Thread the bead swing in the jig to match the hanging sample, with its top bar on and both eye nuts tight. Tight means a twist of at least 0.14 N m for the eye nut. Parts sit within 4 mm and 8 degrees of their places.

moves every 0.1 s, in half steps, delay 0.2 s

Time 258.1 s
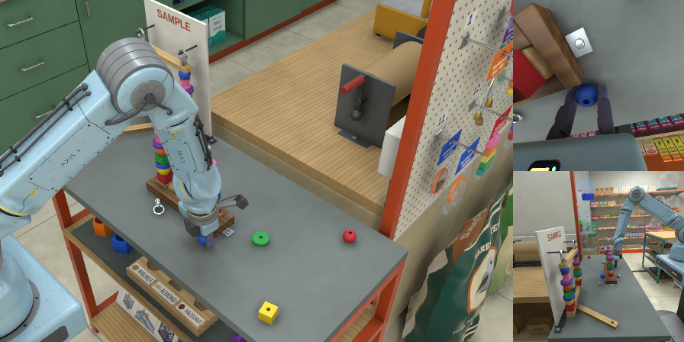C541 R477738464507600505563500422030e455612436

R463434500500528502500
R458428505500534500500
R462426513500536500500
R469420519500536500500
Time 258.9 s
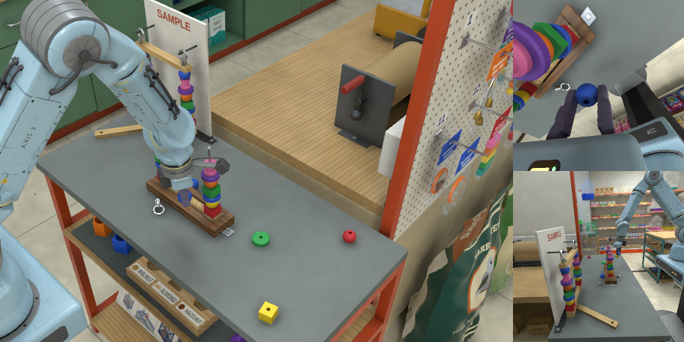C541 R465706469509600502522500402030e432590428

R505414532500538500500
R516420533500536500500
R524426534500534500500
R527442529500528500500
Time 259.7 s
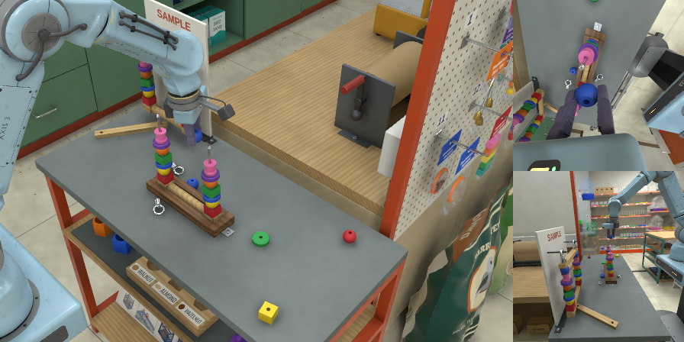C541 R471678480508600498478500402030e422584427

hold
hold
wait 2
R514502497
R527506494
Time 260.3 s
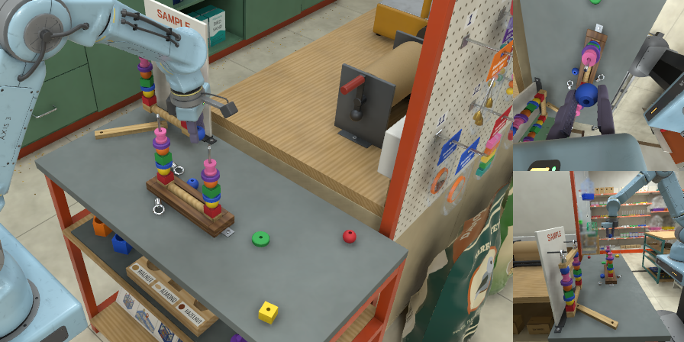C541 R472678481508600498478500402030e423585428

R529508493500502500500
R521510495
R512510497
R506510499
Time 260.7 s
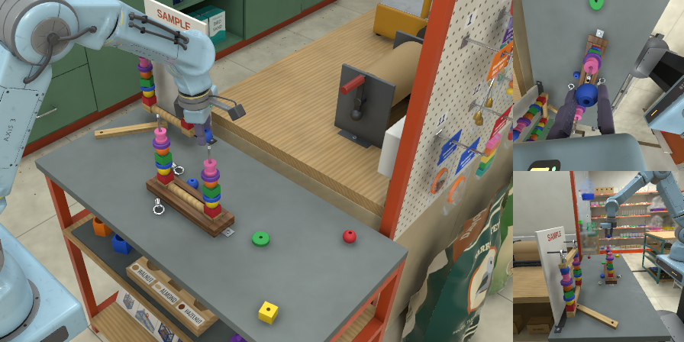C541 R476679480508600498478500403030e426586428

R500512500
R500514500
R500510500
hold
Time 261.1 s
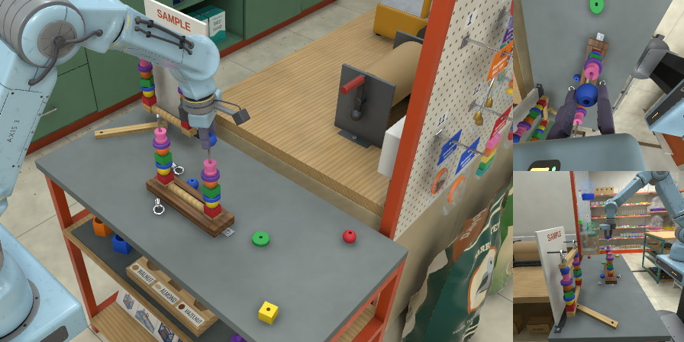C541 R478682479509600498478500403030e427587429

hold
hold
R500518500
R500536500
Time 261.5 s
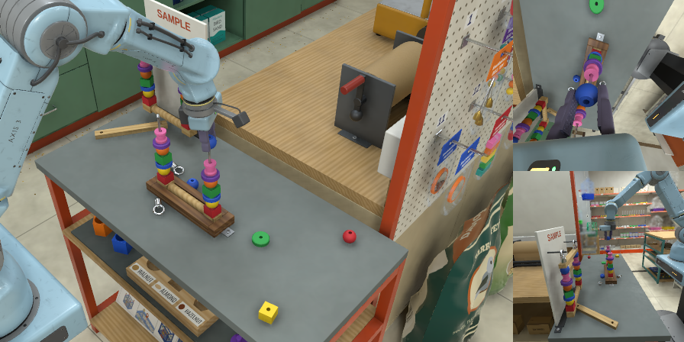C541 R477682479509600498478500403030e428587429

R500546500
R500542500
R500530500
R500518500500500500514
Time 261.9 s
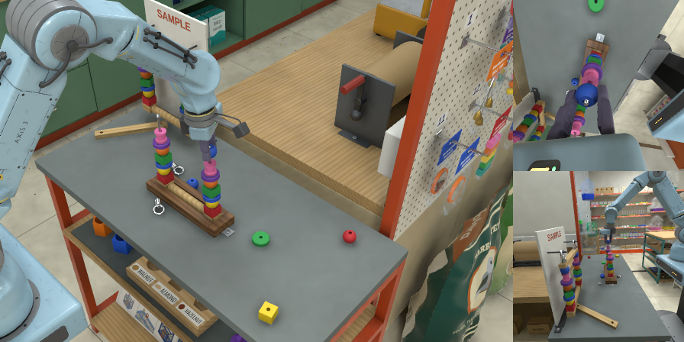C541 R477691479508600498478500403030e431590431

hold
hold
hold
hold
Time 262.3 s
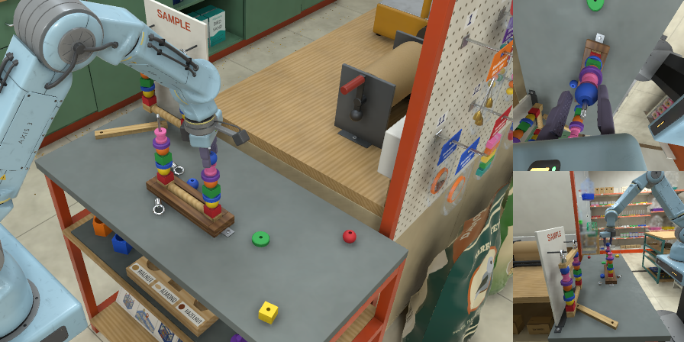C541 R477693479508600498478500403044e432591432

hold
R491480498
R483458496500498500500
R479446498500492500500
R481448506500488502500
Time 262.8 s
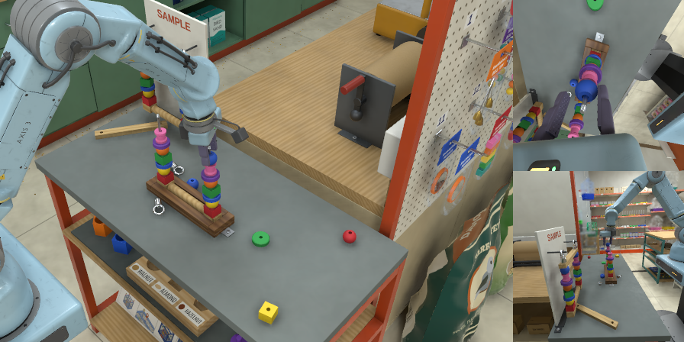C541 R476689479509600498478500402044e429589430

R483464526500484502500
R485482544498480502500
R487496569499474504500
R488502583501470504500
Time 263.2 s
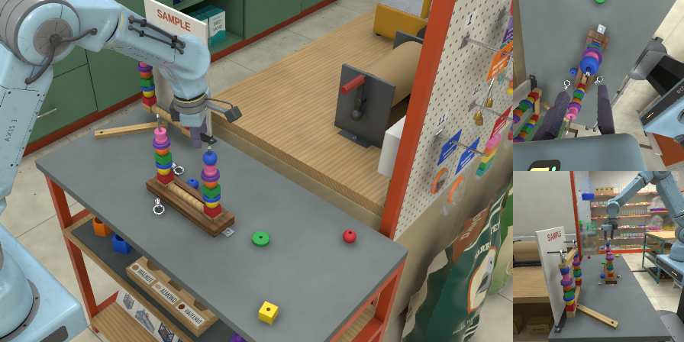C541 R472681484507600499490500400044e426587429

R485512581501468504500
R487528571499470504500
R490552557499470504500
R494572544499466504500
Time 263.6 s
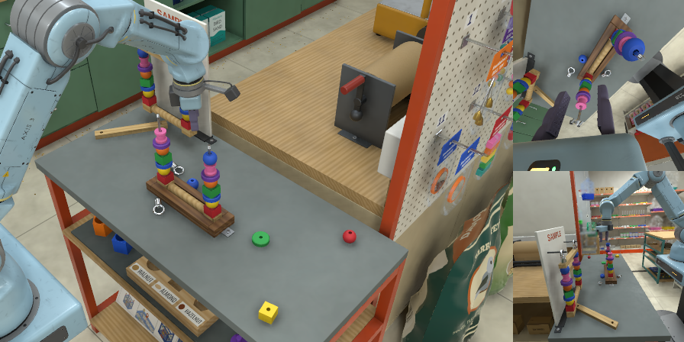C541 R469684501504600500513500401044e431593438

R494586530499464504500
R497590521499466504500
R497592515499466504500
R498592511499466504500
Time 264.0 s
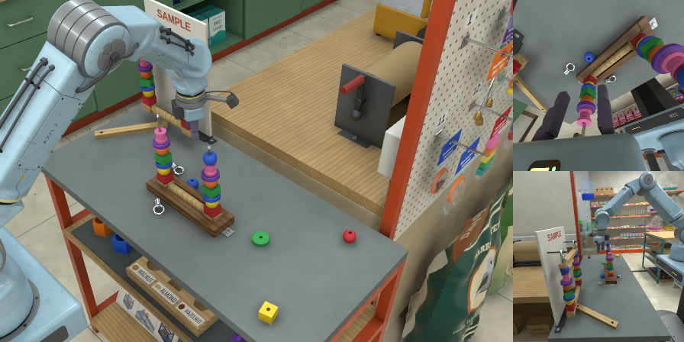C541 R467701508501600500538499408044e440604447

R497590507499466504500
R497584507498468502500
R499568504498476502500
R498550502500484502500
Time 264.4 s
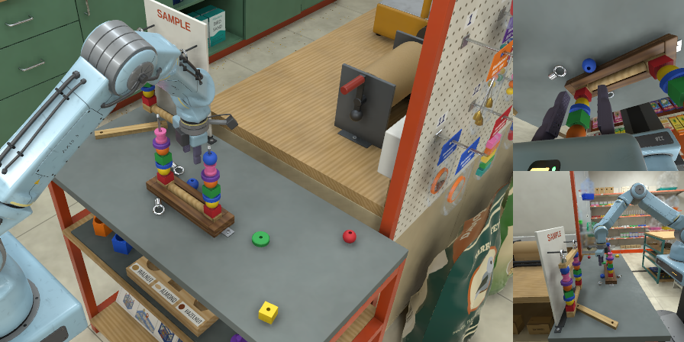C541 R467721510498600498560500420044e448616453

R500530502500492500500
R500514500
R498506500500500500500
hold
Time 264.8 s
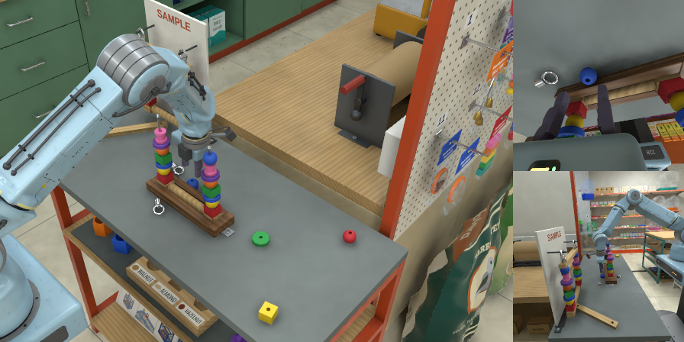C541 R467728511498600497566500425044e451621455

hold
hold
hold
R502518500
R502536500
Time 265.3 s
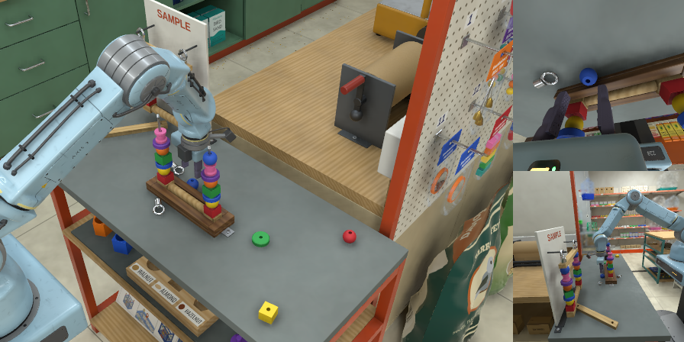C541 R467728511497600498566500425044e451621455

R502546500
R500546500
R498536502
R497522503
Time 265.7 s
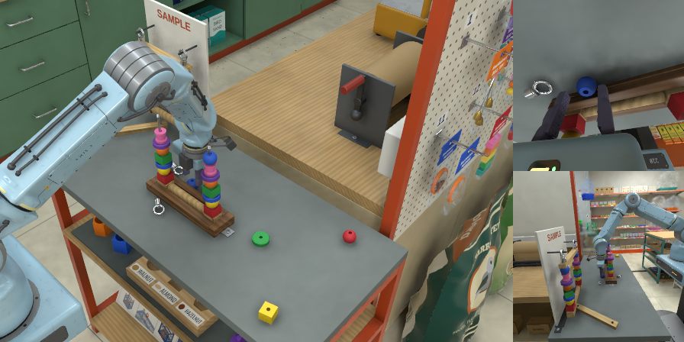C541 R467737510497600498566500425044e453627458

R498508502
hold
hold
hold
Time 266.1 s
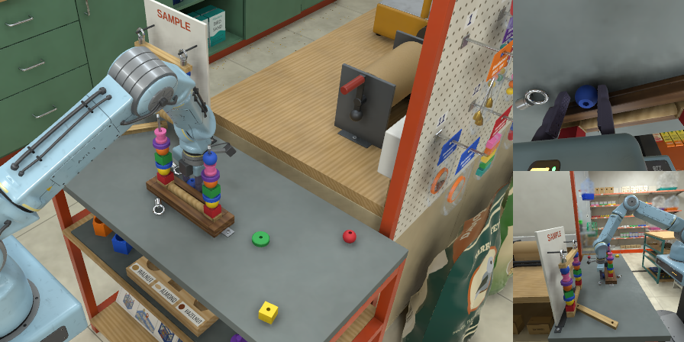C541 R467740511497600498566500425044e453629459

R500500500500500500460
R500500500500500500460
R500500500500500500460
R500500500500500500463
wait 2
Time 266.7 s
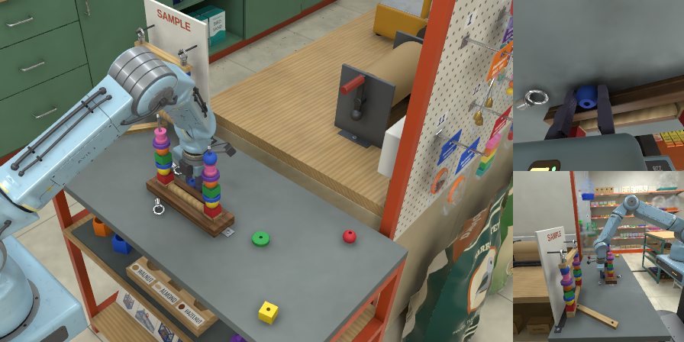C541 R467740511497600498566500425031e453629459

R500488500
R498464502500502500500
R503440512498510502500
R512428524497520505500
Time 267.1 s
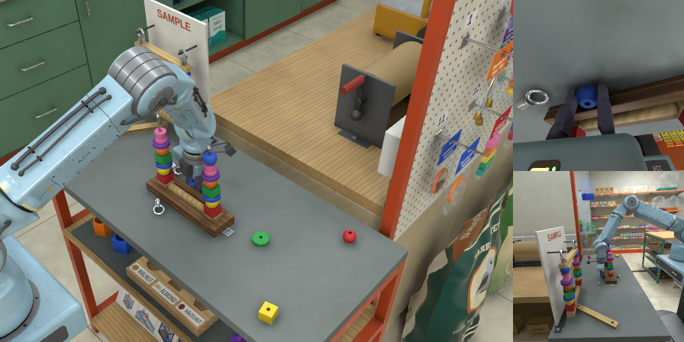C541 R467738511497600498566500425030e452626458

R508424535497526503500
R493422541500530500500
R474418539502534498500e455454510
R466412532502536498500e446446506
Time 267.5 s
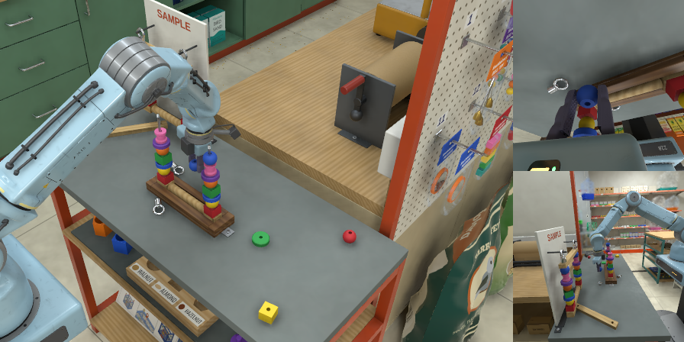C541 R468723517495600497553500415030e448620458

R459404526502538498500e444444498
R455402518500538498500e447444491
R454400512500538500500
R452400507500538500500
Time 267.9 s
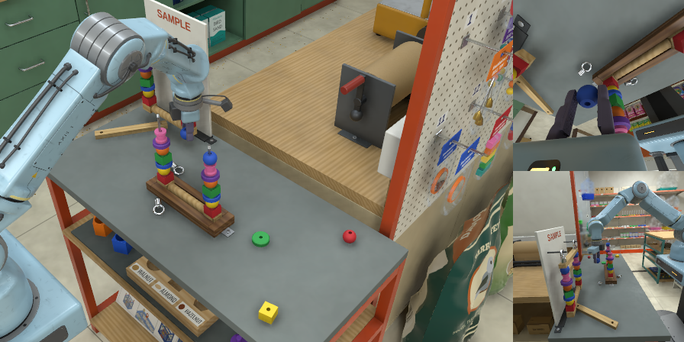C541 R460703523497600499528500404030e436608458

R452406498500536500500
R451416492500534500500
R453440482500530500500
R456470469498524500500
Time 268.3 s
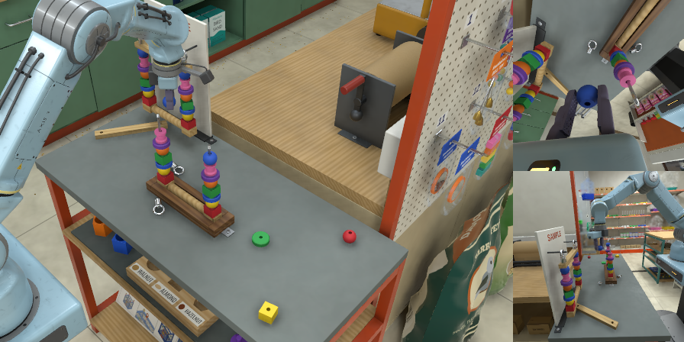C541 R449682524497600500500500400030e425597452

R456492469498520502500
R455508481500518500500
R462512494500512500500
R476510501500506500500
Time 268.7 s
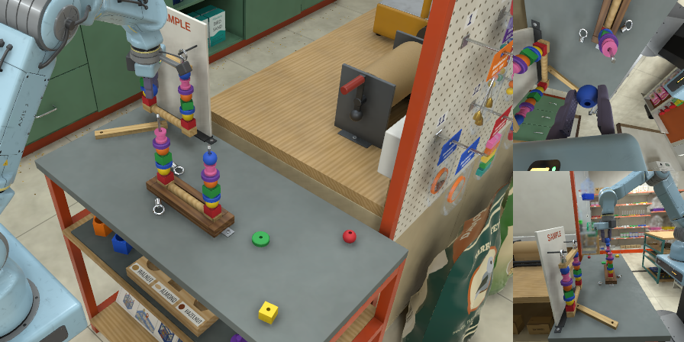C541 R440676518496600501482500402030e418590447

hold
R498502500
hold
hold
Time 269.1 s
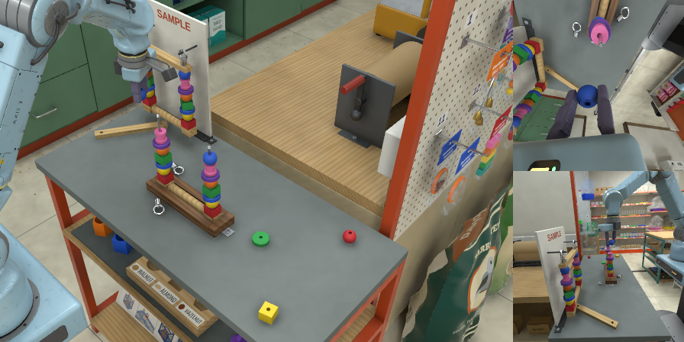C541 R435678518497600501478500403030e417590448

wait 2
R519500484
R536502467
R543502462
R538504467
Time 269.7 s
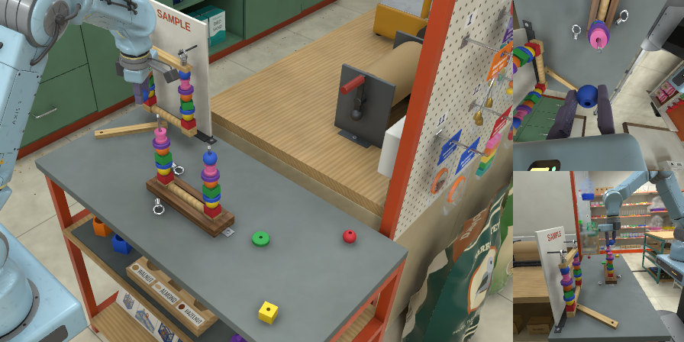C541 R439678515497600501478500402030e418589446

R533506472
R527506475
R515508484
R505512495
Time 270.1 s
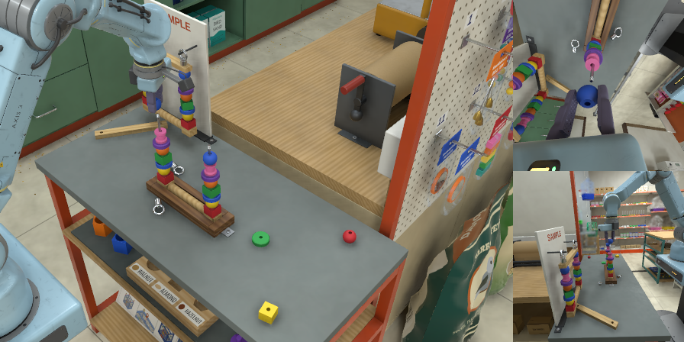C541 R446679508497600501478500402030e420589442

R500514500
R500514502
R500508500
hold
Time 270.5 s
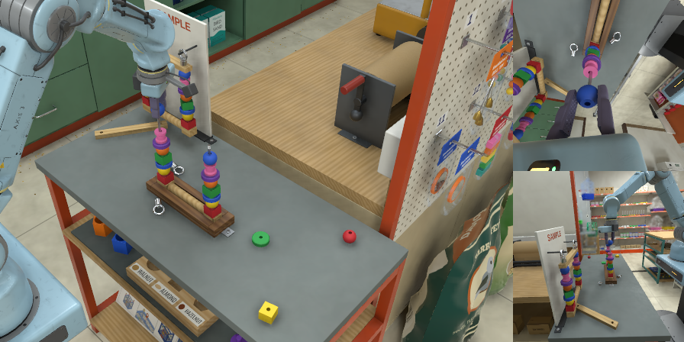C541 R447682508497600501478500402030e421589443

hold
R500518500
R500536500
R500546500
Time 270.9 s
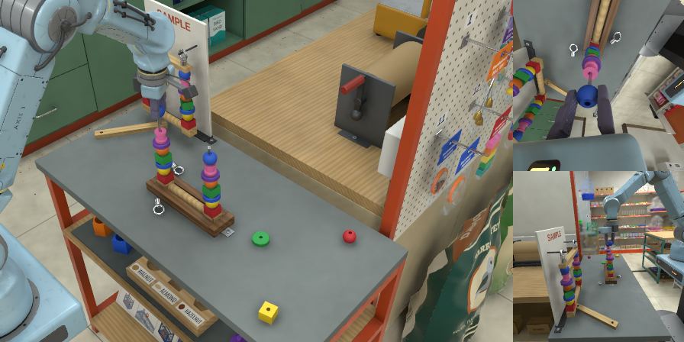C541 R447683508497600501478500402030e422590443

R500542500
R500530500
R500518500500500500514
R500508500
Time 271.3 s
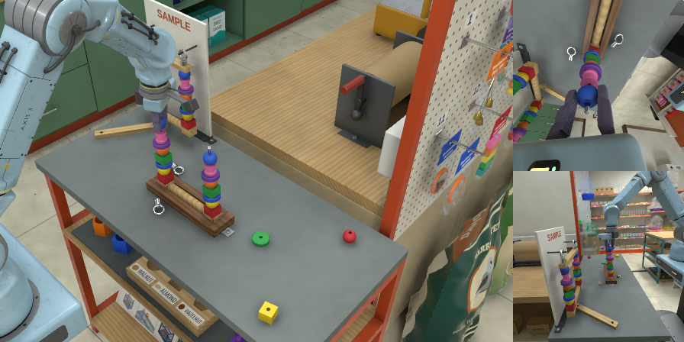C541 R447692508497600501478500403030e424593446

hold
hold
hold
hold
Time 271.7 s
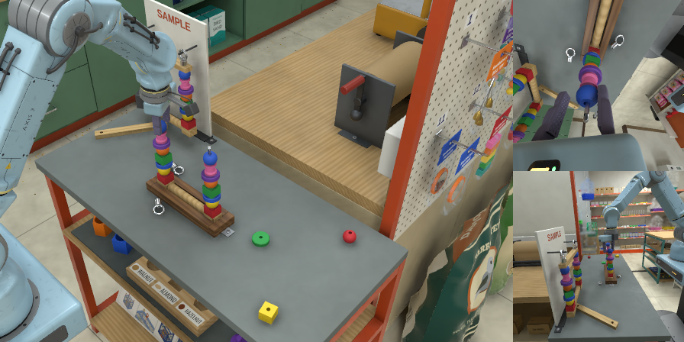C541 R447693508497600501478500402044e425593447

R491476498
R483456496
R479452498500498498500
R481462508499494494494
R477488526498492490500
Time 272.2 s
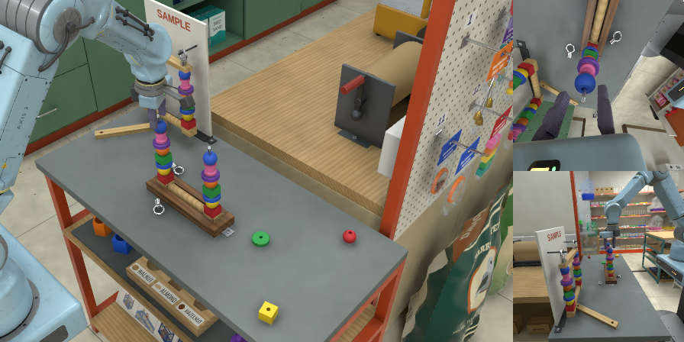C541 R444686507497600501478500402044e421590444

R471516543497488488500
R465540563497484486500
R460550577498482482500
R455556582500482480500
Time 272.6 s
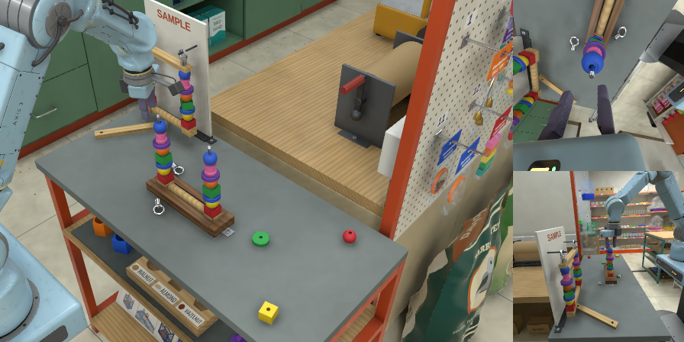C541 R438688516506600499487500401038e417592451

R457556581499482478500
R457558581499480478500
R457558581502480479500
R459560581502480479500
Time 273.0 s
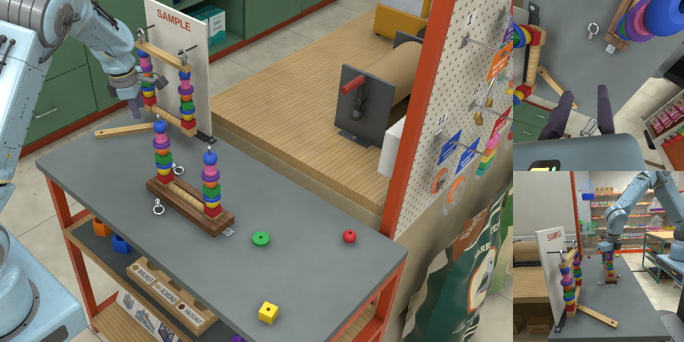C541 R429700534521598500501500400038e410602468

R459558581502480479500
R459560583503480479500
R461562580506480480500
R464562578506480480500
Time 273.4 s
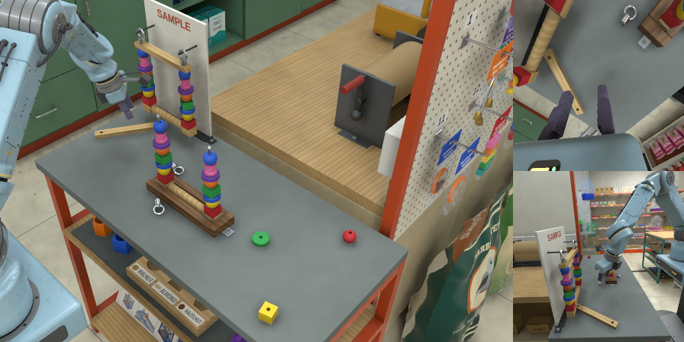C541 R419713551536593505516499401038e400615484

R469558571504482483500
R477552554503486487500
R488542538504492491500
R497526521503496493500
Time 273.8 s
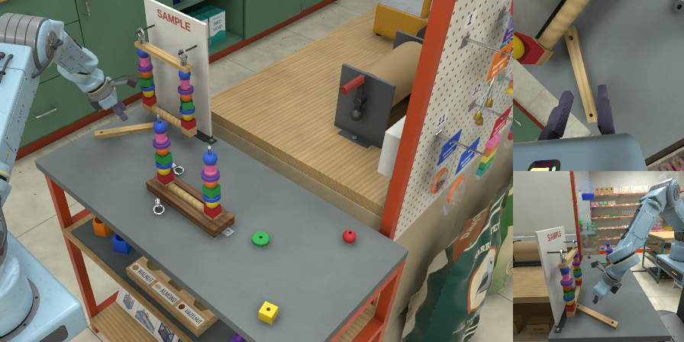C541 R412725566546588513529499404038e390631494

R500514508502498498500
hold
hold
hold
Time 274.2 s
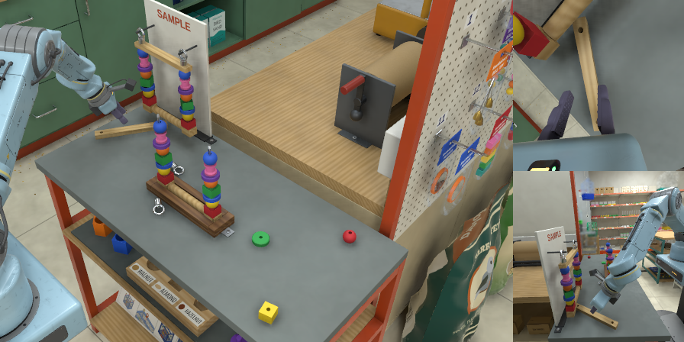C541 R412729569548587515530500405038e388635496

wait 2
R505516503500502500500
R510534506500504500500
R514544507
R511542506500502500500
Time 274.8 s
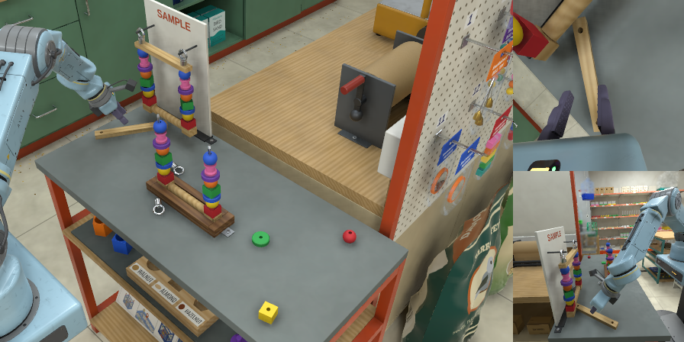C541 R412732569548587515530500404038e389638497

R510532506
R506520507500500500462
R501508506
hold
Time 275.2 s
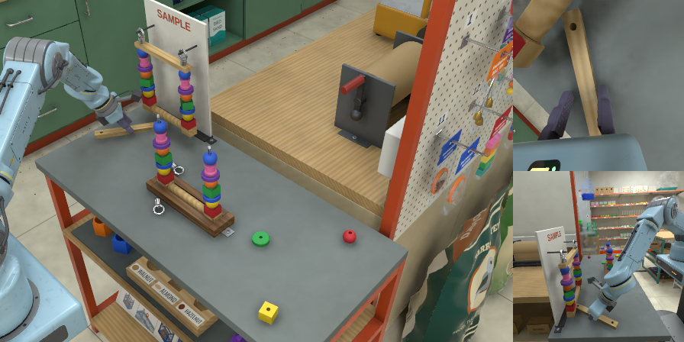C541 R415740571548587514528500404038e390645499

R498500502
hold
hold
hold
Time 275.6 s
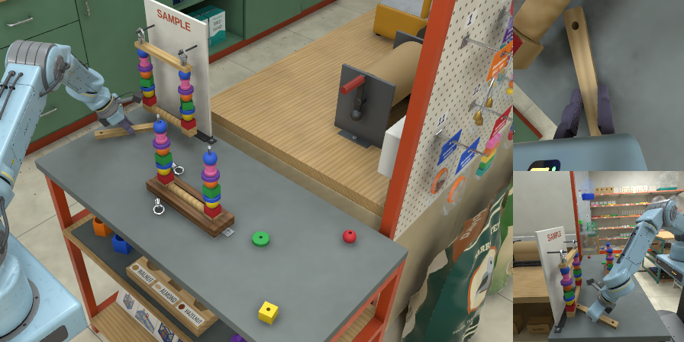C541 R415740571548587514528500404023e390645500

R478496484
R458492468
R445484457
R452476451500502500500
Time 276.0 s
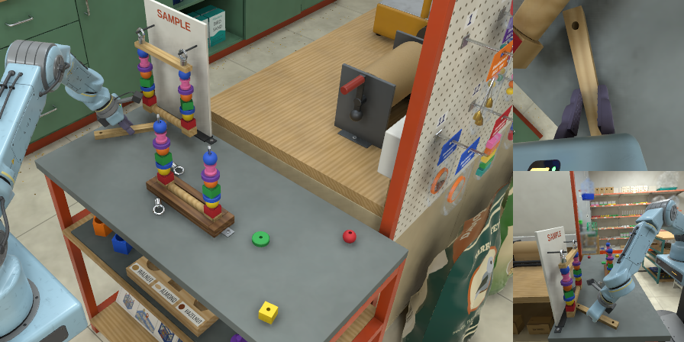C541 R412740569548587514528500404022e387642499

R472458447500508500500
R497442448500516498500
R524432443499524496500
R546428441499530496500
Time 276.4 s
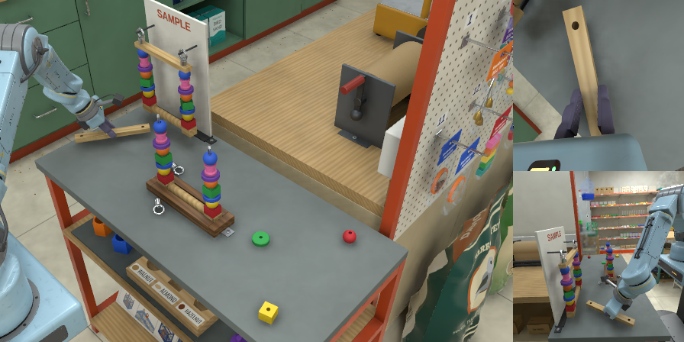C541 R404733558549586513525500403022e381629493

R563428441501532496500
R572432445501534494500
R577436450499532494500
R577438452499532496500
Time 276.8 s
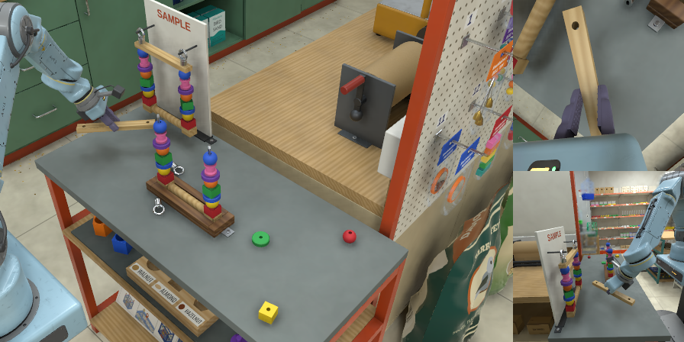C541 R414717546553585502503501400022e385616486

R579436450500534498500
R573434449498534500500
R568434446499534504500
R564434447501536506500
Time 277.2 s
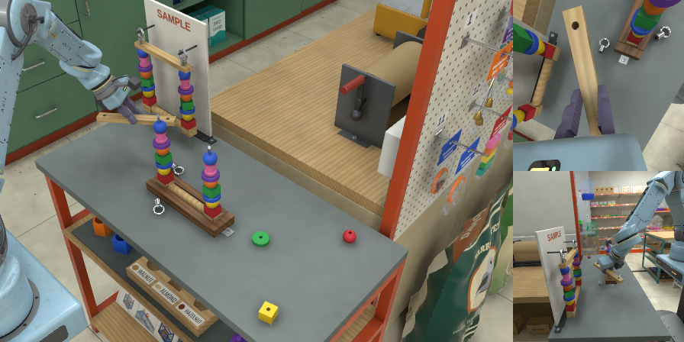C541 R431703535554583488478500402022e392607478

R558432448504536507500
R554430449504534507500
R556428447504534507500
R556428447503532505500
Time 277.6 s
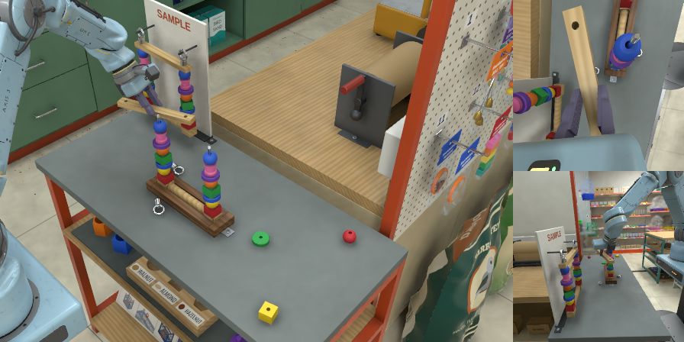C541 R446687522544587475451500413022e400600469

R560432448500526500500
R557442451497518497500
R547466455497512497500
R538488461498506498500
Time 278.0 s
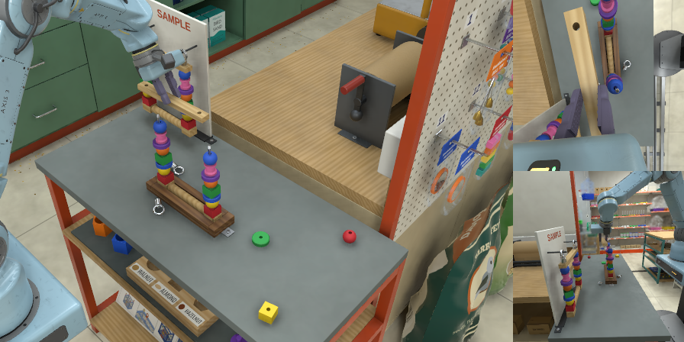C541 R457674512537588469436500423022e404594461

R523502474
R510504488
hold
hold
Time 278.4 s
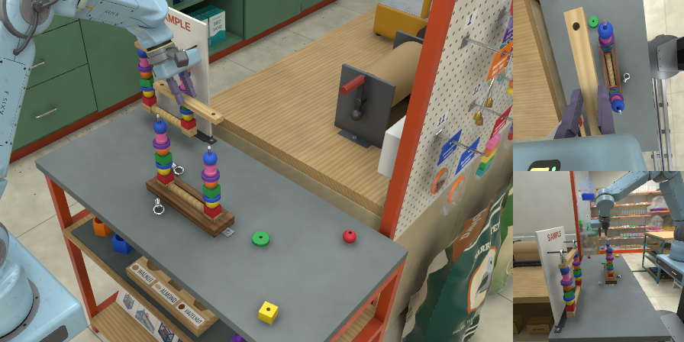C541 R464671505537587466433500426022e406593459

R500500500500502500500
hold
hold
R495516477
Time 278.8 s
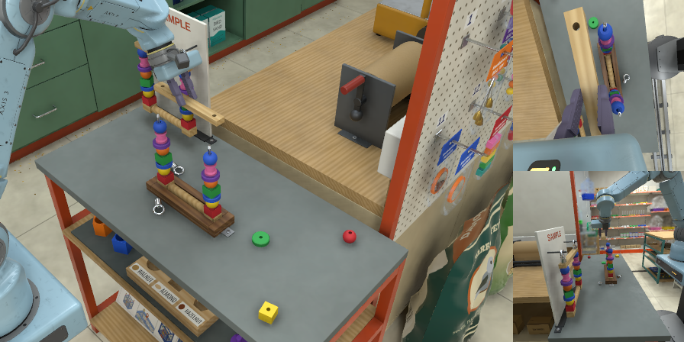C541 R464671505537587466432500427022e406593459

R488532454
R485532450
R487528462500498500500
R493522479
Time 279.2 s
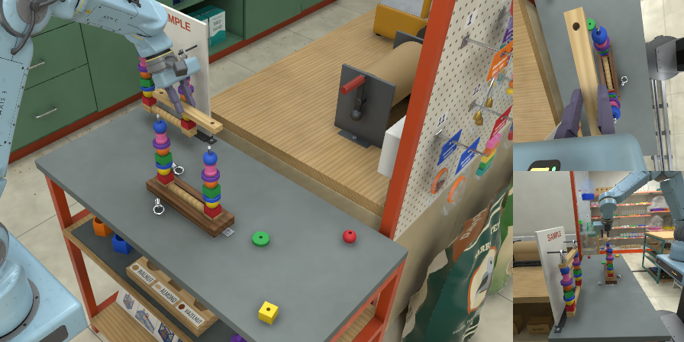C541 R462676499537587466432500427022e405590455

R499514494
R500512500
R500512500
R500508500
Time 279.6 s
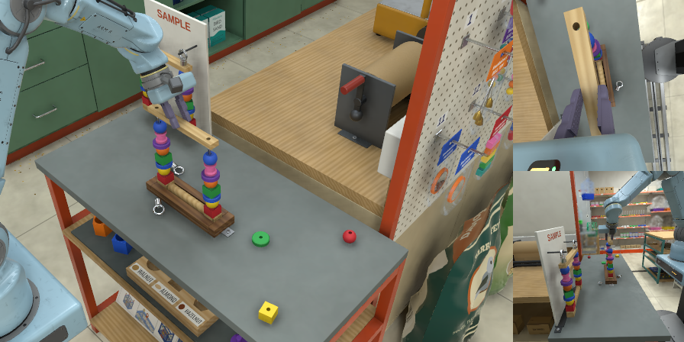C541 R461680495537587466433500426022e405590455

hold
hold
hold
R500512500
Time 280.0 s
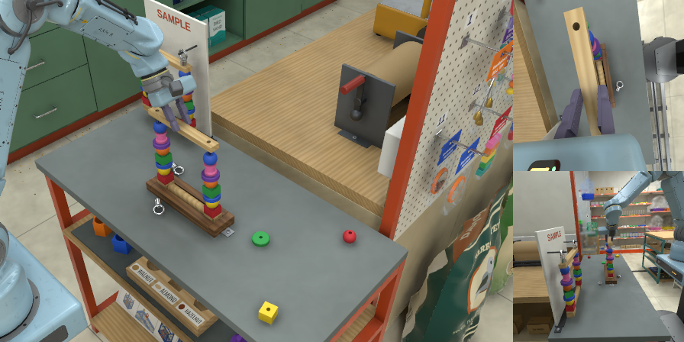C541 R461681495537587466433500426022e405591456

R500524500
R500522500
R500512500500500500515
R500506500
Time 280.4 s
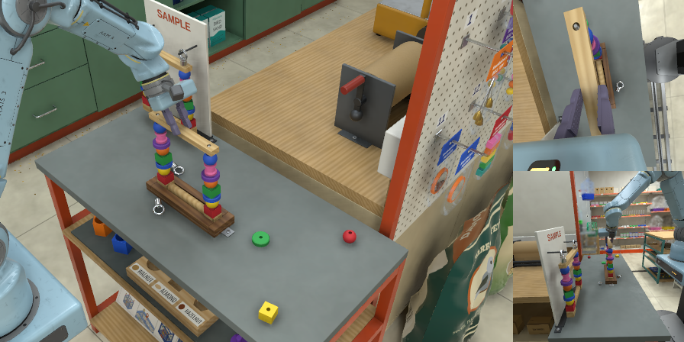C541 R461685495537587466433500426022e406592457

hold
hold
hold
hold
